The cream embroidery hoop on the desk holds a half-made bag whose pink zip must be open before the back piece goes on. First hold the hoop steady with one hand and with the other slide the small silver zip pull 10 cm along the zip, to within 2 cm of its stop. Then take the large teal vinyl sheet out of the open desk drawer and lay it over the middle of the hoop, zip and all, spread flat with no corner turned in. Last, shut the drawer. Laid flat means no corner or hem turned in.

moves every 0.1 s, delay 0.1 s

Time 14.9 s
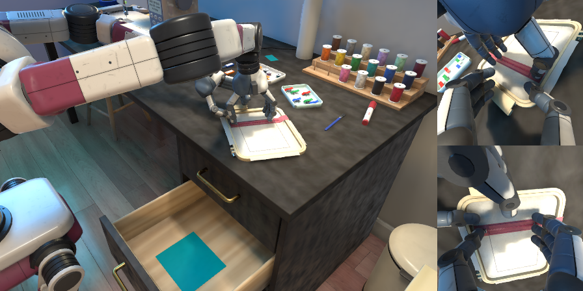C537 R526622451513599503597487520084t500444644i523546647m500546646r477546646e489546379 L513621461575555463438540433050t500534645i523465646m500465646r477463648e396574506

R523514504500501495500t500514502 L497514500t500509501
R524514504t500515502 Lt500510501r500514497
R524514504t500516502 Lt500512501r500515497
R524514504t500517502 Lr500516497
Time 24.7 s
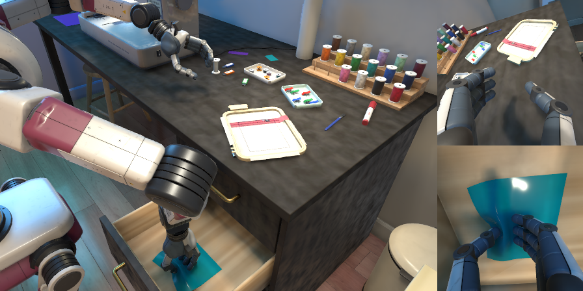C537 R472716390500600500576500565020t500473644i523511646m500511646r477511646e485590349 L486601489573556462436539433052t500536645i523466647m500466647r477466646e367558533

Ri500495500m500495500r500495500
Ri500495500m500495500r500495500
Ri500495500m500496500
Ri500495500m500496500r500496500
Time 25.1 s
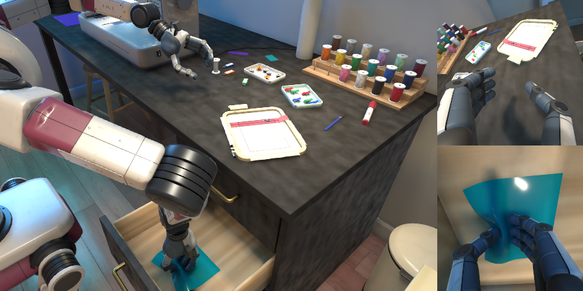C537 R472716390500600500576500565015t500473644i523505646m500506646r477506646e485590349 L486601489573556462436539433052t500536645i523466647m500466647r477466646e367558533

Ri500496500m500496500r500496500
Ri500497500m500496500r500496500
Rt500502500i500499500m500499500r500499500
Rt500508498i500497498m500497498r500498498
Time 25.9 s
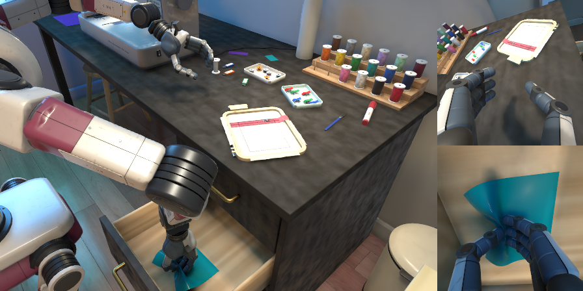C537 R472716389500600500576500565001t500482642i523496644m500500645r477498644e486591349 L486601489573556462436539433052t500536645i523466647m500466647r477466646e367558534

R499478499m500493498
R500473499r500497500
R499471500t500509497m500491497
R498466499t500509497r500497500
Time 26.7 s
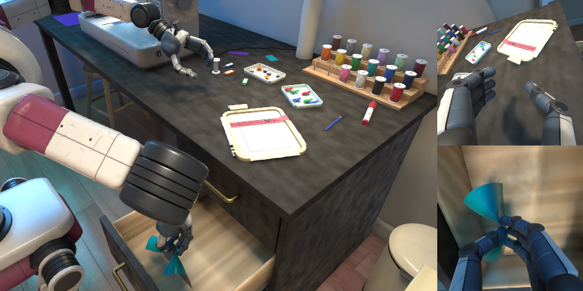C537 R471686388500600500576500565000t500484643i523493643m500502647r477493643e481574330 L486601489573556462436539433052t500536645i523466647m500466647r477466646e367558533

R498477498
R499488499
R499495500
R500499500
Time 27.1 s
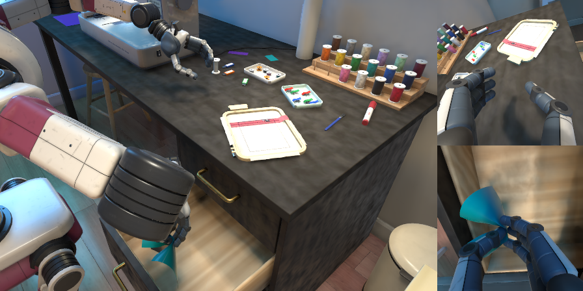C537 R470679388500600500576500565000t500484643i523493643m500502647r477492643e478572325 L486601489573556462436539433052t500536645i523466647m500466647r477466646e367558533

hold
hold
hold
hold
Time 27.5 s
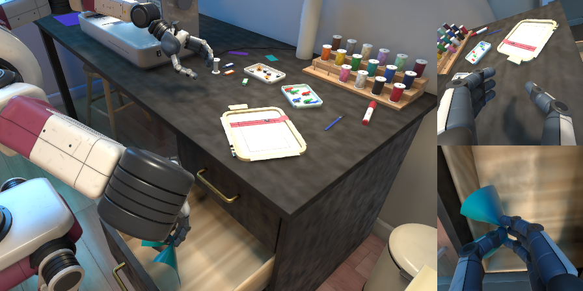C537 R470679388500600500576500565000t500484643i523493643m500502647r477492643e478572325 L486601489573556462436539433052t500536645i523466647m500466647r477466646e367558533

hold
hold
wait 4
R500493500
R501484500500501500500
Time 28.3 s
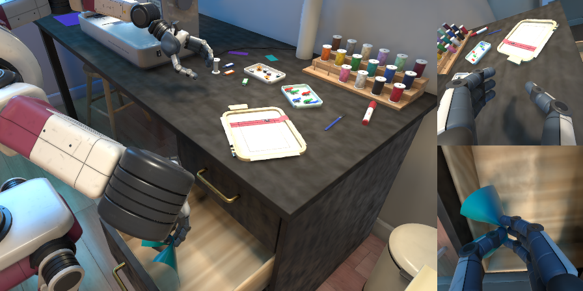C537 R470679387500600500576500565000t500484643i523493643m500502647r477492643e478572325 L486601489573556462436539433052t500536645i523466647m500466647r477466646e367558533

R501471499
R501459498500501499500
R501451499
R501447499
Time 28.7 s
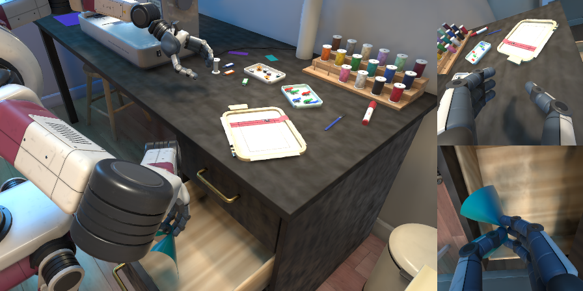C537 R470662387501600501577499564000t500484643i523493643m500502647r477492643e470571314 L486601489573556462436539433052t500536645i523466647m500466647r477466646e367558533

R501445499500501499500
R501444498
R501444498500501499500
R502445499
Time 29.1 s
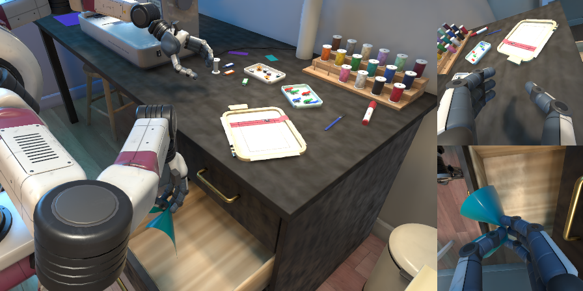C537 R471641387502600501577497563000t500484643i523493643m500502647r477492643e464572308 L486601489573556462436539433052t500536645i523466647m500466647r477466646e367559533

R502445499500501500500
R502445499500501500500e504492502
R502444499500501499500e507488505
R505445501500502499500e511485508
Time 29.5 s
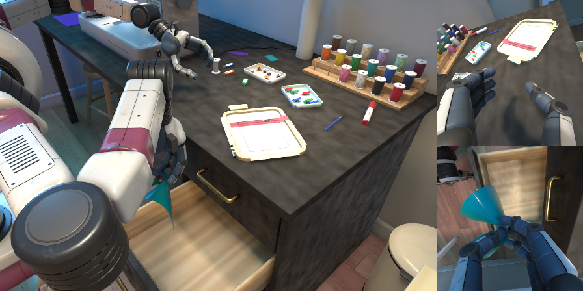C537 R472617386503600502578496562000t500484643i523493643m500502647r477492643e462572306 L486601489573556462436539433052t500536645i523466647m500466647r477466646e367558533

R512448507501503498500
R520453514501504496500
R530464522502506494500
R538476528503507493500e521483526
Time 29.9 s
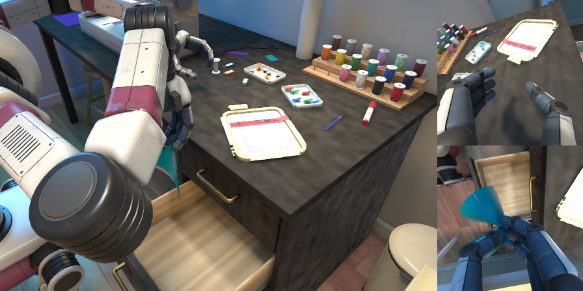C537 R478596390508600504581491558000t500484643i523492643m500502647r477492643e467565311 L486601489573556462436538433052t500536645i523466647m500466647r477466646e367558533

R542490531503508493500e520488526
R544499533504508492500e518491526 Le500501501
R544503534504508491500
R543504533504508491500
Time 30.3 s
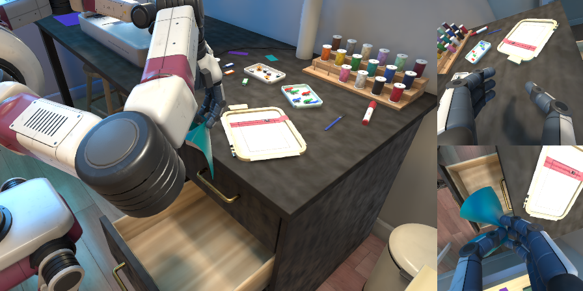C537 R498592405520598507586479546000t500485643i523493643m500502647r477492643e478558325 L486600489574556462436539433052t500536645i523466647m500466647r477466646e367558534

R544506534504508491500
R545507534504508491500
R544506533505508491500e513497529
R544506533505508491500e513500531
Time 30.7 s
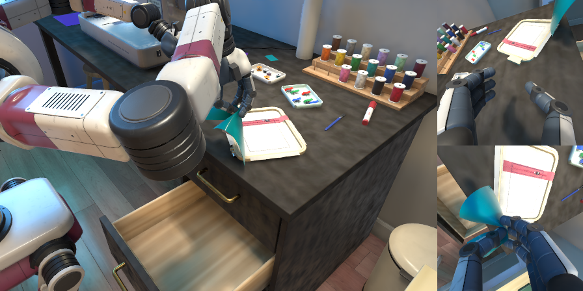C537 R515594418531595508588468536000t500485643i523492643m500502647r477492643e482555334 L486601489573556462436539433052t500536645i523466647m500466647r477466646e367559534

R544507533504508491500e511495531
R543507533504508492500e510494533
R540506532504508492500e509497534
R533510528503507494500
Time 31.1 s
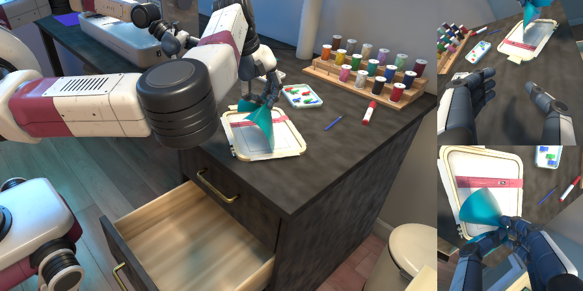C537 R534597432542590509587457523000t500485643i523492643m500502647r477492643e487553348 L486601489573556462436539433052t500536645i523466647m500466647r477466646e367559533

R517517518502504498500
R500523507501502503500
R488525500499501507500
R485524498499500508500
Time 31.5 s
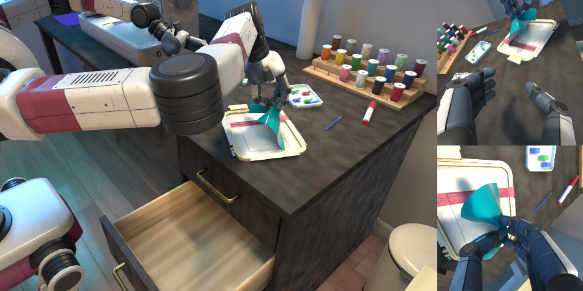C537 R538604438542590508589457517000t500485643i523492643m500502647r477492643e489554357 L486601489573556462436539433052t500536645i523466647m500466647r477466646e367559533

R485521498499500509500
R486519497498500510500
R486517497498500510500
R486517497498500511500
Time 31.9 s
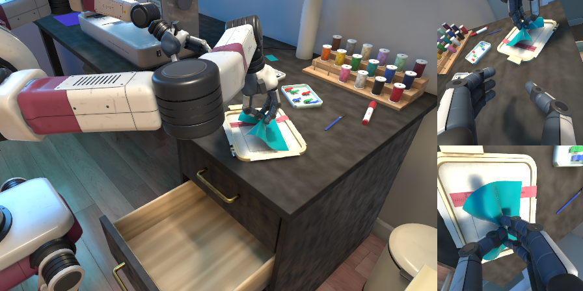C537 R532613437529595505594470518000t500485643i523492643m500502647r477492643e490556358 L486601489573556462436539433052t500536645i523466647m500466647r477466646e367559533

R487517497498500511500e502509504
R487517498498500511500
R489515498498500510500
R491511498498500508500
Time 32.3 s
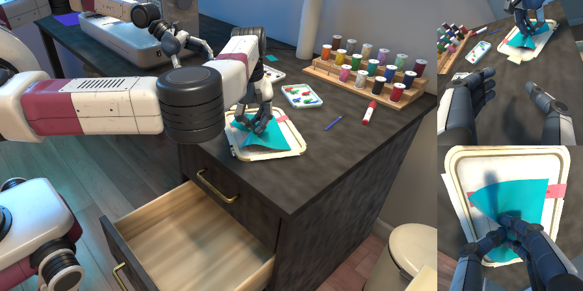C537 R525621435512599502597488519000t500485643i523492643m500502647r477492643e491560360 L486601489573556462436539433052t500536645i523466647m500466647r477466646e367559534

R494507499
hold
Rt500503498i500509502m500499498r500509502
Rt500492501i500524504m500515500r500521504
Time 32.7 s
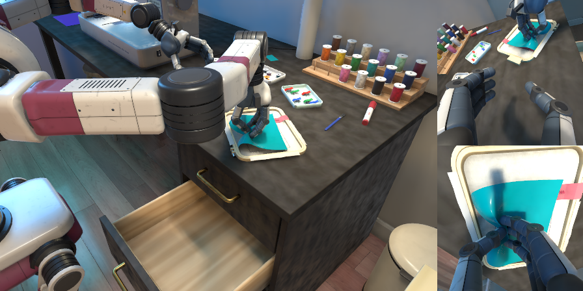C537 R524623435509600501598491519000t500485643i523494644m500502647r477493643e491560360 L486601489573556462436539433052t500536645i523466647m500466647r477466646e367559534

Rt500484502i500535503m500525500r500534504
Rt500483503m500522500r500527503
Rm500518499r500519500
Ri500509500r500511500
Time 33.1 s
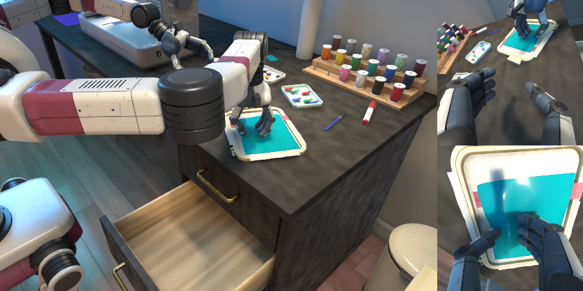C537 R524623435509600501598491519032t500473645i523524647m500523647r477522647e491560360 L486601489573556462436539433052t500536645i523466647m500466647r477466646e367559534

Rt500495500m500505500
Rt500495500
hold
R500500500i500501500
R500496500
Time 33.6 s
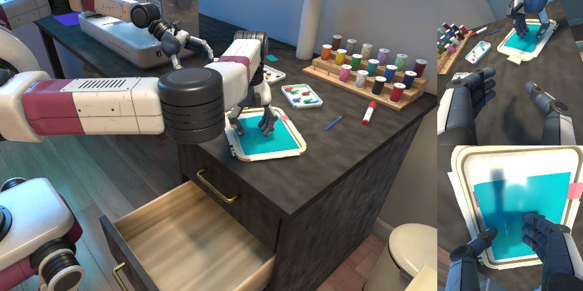C537 R524623435508600501598491519044t500468645i523529647m500530647r477530647e491560360 L486601489573556462436538433052t500536645i523466647m500466647r477466646e367559534

R500490500
R499483500t500501500
R496477499500500501500
R489473498500500503500t500502500
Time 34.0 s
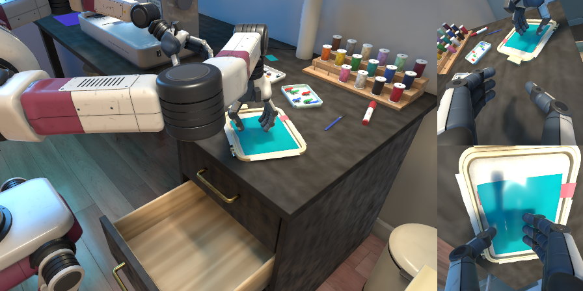C537 R523616435508600501598492519045t500467645i523530647m500530647r477530647e490558360 L486601489573556462436539433052t500536645i523466647m500466647r477466646e367559534

R483471497499500504500
R478473496499500504500e498493495
R478476496499500505500e498494495
R483483497499500504500e499496498
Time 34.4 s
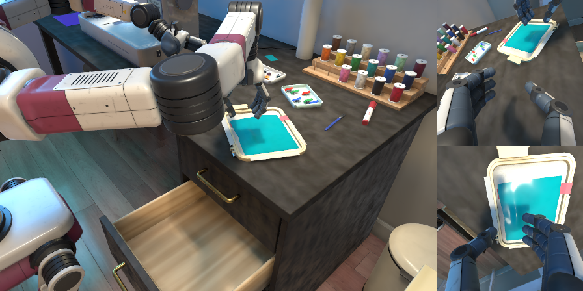C537 R515606434503600501598497519044t500468645i523530647m500530647r477530647e490554358 L486601489573556462436539433052t500536645i523466647m500466647r477466646e367559533

R490489499499500503500
R495495499
hold
hold
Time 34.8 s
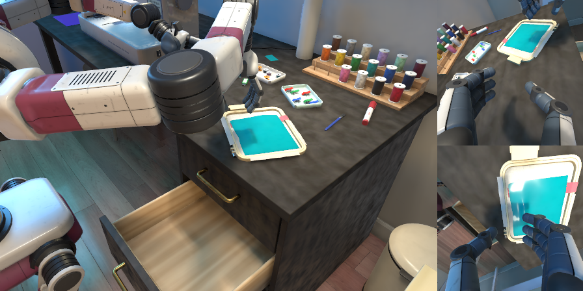C537 R511601433500600500598500519044t500468645i523530647m500530647r477530647e489553357 L486601489573556462436538433052t500536645i523466647m500466647r477466646e367559533

hold
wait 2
R500496500e497488499 L500495500
R499486500501500499500e490464498 L500485499501500499500e497501497
R498474500502500498500e483442499 L499473499e494500493
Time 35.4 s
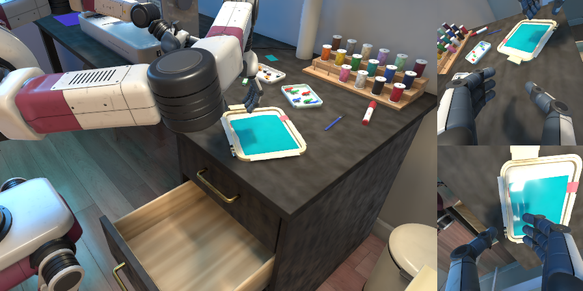C537 R512601433500600499598501519044t500468645i523530647m500530647r477530647e489551357 L486600489573556462436538433052t500536645i523466647m500466647r477466646e367558533

R498469499e477432503 L497469499501500499500e494495489
R500472499e474431510 L499472499e495491486
R501479500e473435517 L501481500e497493485
R501488500499500501500e473443523 L501489501499500501500e498497484
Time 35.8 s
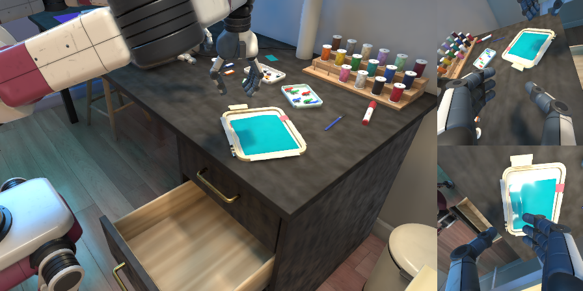C537 R511589433501600501598498519044t500468645i523530647m500530647r477530647e480524359 L485587488574556463437541434052t500536645i523466647m500466647r477466646e365556529

R502498500e476454528 L501499501498500502500e499502484
R502504500499500501500e484473523 L501506501e500505491
R502505500e494491511 L501507501e500505498
hold
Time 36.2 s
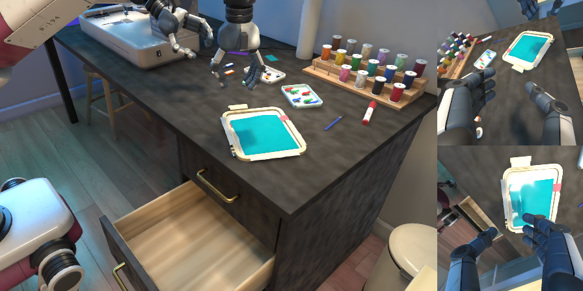C537 R511586433500600500598500519044t500468645i523530647m500530647r477530647e470505369 L485585488573556462436538434052t500536645i523466647m500466647r477466646e365556523

hold
L499495499
Re495493505
Re487484514
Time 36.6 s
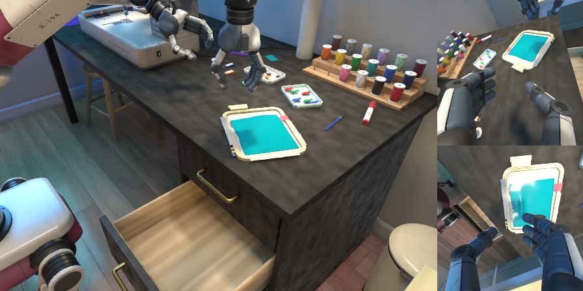C537 R511587433500600500598500519044t500468645i523530647m500530647r477530647e469504371 L486586489573556462436538433052t500536645i523466647m500466647r477466646e364556523

R499499501e482479523
Re479479527
R500499500e479482529
Re479486530
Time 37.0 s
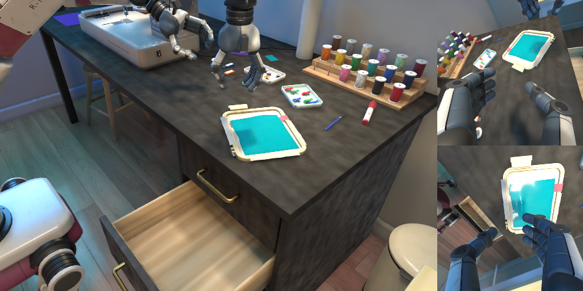C537 R511587433500600500598500519044t500468645i523530647m500530647r477530647e463497378 L486586489573556462436538434052t500536645i523466647m500466647r477466646e365556523

Re479489531
Re479492532
R500499499e479495532
Re480499533
